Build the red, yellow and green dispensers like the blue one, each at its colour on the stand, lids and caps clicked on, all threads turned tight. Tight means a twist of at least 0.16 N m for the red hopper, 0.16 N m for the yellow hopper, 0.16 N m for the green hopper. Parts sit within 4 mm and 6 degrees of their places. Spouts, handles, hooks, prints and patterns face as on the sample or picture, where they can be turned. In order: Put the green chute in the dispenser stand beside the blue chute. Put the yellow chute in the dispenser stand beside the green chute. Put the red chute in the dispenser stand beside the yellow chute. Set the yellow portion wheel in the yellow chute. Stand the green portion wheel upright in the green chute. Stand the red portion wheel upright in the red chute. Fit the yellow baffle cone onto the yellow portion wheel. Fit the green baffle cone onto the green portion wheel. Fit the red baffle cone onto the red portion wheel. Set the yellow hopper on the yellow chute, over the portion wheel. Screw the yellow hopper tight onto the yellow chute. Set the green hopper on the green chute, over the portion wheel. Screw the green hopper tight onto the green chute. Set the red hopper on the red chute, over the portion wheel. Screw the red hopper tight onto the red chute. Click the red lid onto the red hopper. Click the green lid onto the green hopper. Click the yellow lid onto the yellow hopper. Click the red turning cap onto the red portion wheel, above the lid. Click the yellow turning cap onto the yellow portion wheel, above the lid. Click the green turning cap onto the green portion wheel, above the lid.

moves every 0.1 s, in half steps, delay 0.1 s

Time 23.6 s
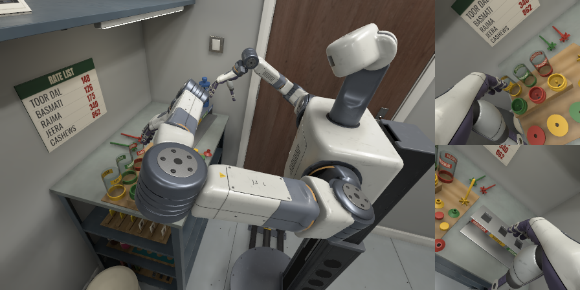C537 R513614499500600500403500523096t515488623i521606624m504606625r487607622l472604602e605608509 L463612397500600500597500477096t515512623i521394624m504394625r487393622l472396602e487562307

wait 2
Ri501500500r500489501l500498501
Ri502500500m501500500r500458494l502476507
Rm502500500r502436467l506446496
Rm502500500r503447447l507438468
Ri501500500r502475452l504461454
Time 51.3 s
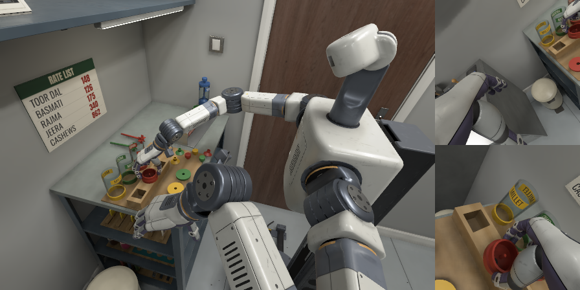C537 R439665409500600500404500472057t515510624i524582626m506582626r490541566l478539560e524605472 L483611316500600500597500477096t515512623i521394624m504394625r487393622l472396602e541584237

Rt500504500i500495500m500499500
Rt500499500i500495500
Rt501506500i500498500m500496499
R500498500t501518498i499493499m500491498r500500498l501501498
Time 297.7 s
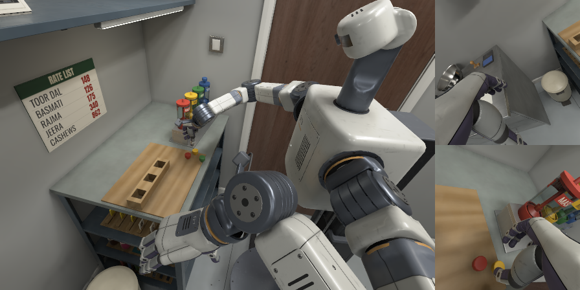C537 R475660459500600500452500588045t515517625i524576625m506577625r490540566l479539560e544607495 L493600298500600500600500493096t515512623i521394624m504394625r487393622l472396602e563573230

R497534492500504500500e490510490
R500514500
hold
hold
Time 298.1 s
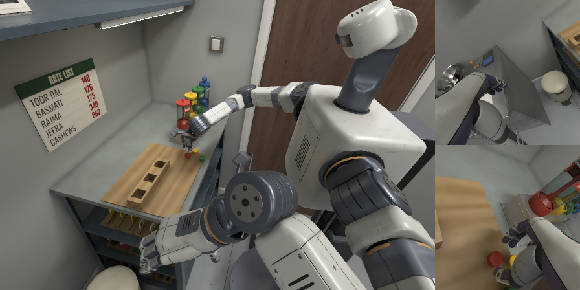C537 R474666457500600500455500589045t515517625i524576625m506577625r490540566l479539560e543608493 L493600298500600500600500493096t515512623i521394624m504394625r487393622l472396602e563573230

hold
R500512500
R500524500
R500530500
R500530500t500506500i500495500m500495500
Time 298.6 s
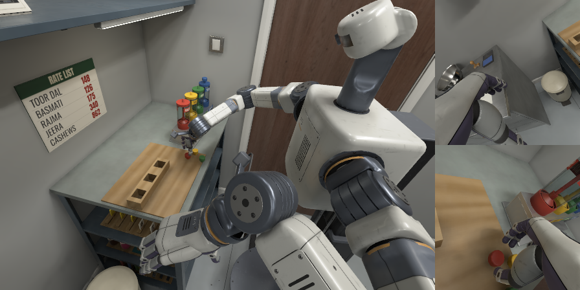C537 R474669457500600500455500589045t515517625i524576625m506577625r490540566l479539560e543610493 L493600298500600500600500493096t515512623i521394624m504394625r487393622l472396602e563573230

R500528500
R500524500t500506500m500495500
R500514500t500505500i500496500m500495500
Rt500505500i500496500m500495500
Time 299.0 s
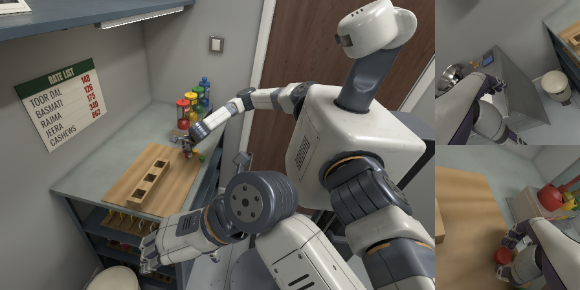C537 R474675457500600500455500589034t515523625i524572625m506572625r490540566l479539560e544612492 L493600298500600500600500493096t515512623i521394624m504394625r487393622l472396602e563573230

Rt500505500i500496500m500495500
Rt500505500i500496500m500495500
Rt499500500i500496500m500499500
Rt500502499i500499500m500499499
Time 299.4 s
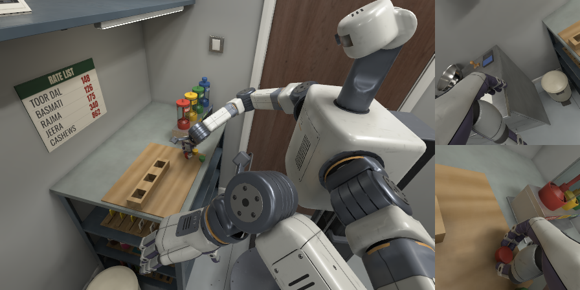C537 R474675457500600500455500589026t515526625i524568625m506567626r490540566l479539560e544612492 L493600298500600500600500493096t515512623i521394624m504394625r487393622l472396602e563573230

Rt501514496i499495499m500494497r500500498l500500499
R500498500t503526491i499491497m499488495r500500497l500500497
R500492500t503528490i498488496m499487495l501500497
R500482500i498487496m499487495r500500497
